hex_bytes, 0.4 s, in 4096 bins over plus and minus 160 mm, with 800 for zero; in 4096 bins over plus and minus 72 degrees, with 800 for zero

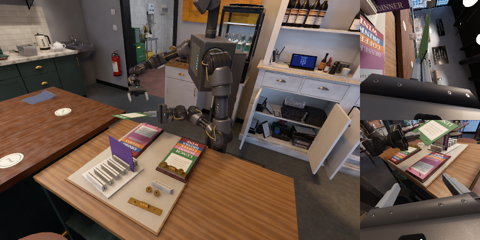R -258 542 1128, 35 35 -87, -92 -4 -39, 110. L -167 506 866, -97 -3 -22, -5 -94 35, 2. Base. Camera 1546, 3 52 85, 100 -6 0

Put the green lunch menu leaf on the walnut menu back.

8008008008008008000004BB6CA61788A91C693FFF800800800
